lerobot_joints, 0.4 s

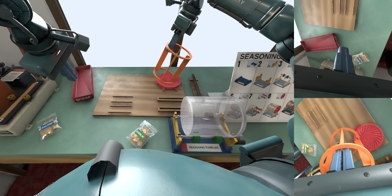R joints 99 48 -82 79 -73 90 -15, 545 -238 254, 10 33 -94, 77 -62 -14, 3. L joints 139 33 -123 115 -74 67 -44, 444 129 256, 34 0 -94, -85 43 -30, 0. Torso joints 353. Base. Head -15 48. Camera 105 -20 479, 65 -17 -74, -26 -97 0
{"right_j1.pos": 99.3, "right_j2.pos": 47.6, "right_j3.pos": -82.0, "right_j4.pos": 79.1, "right_j5.pos": -73.3, "right_j6.pos": 90.1, "right_j7.pos": -15.4, "right_grip.pos": 3, "left_j1.pos": 138.7, "left_j2.pos": 33.4, "left_j3.pos": -122.5, "left_j4.pos": 115.2, "left_j5.pos": -73.6, "left_j6.pos": 66.9, "left_j7.pos": -43.9, "left_grip.pos": 0, "t1.pos": 352.8, "forward.pos": 0.0, "left.pos": 0.0, "turn_left.pos": 0.0, "pan.pos": -14.9, "tilt.pos": 48.1}

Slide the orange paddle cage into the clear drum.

{"right_j1.pos": 99.4, "right_j2.pos": 47.5, "right_j3.pos": -82.0, "right_j4.pos": 79.0, "right_j5.pos": -73.3, "right_j6.pos": 90.1, "right_j7.pos": -15.4, "right_grip.pos": 0, "left_j1.pos": 138.7, "left_j2.pos": 33.5, "left_j3.pos": -122.6, "left_j4.pos": 115.2, "left_j5.pos": -73.7, "left_j6.pos": 66.9, "left_j7.pos": -43.9, "left_grip.pos": 0, "t1.pos": 352.9, "forward.pos": -12.2, "left.pos": -47.6, "turn_left.pos": 0.0, "pan.pos": -14.9, "tilt.pos": 48.1}
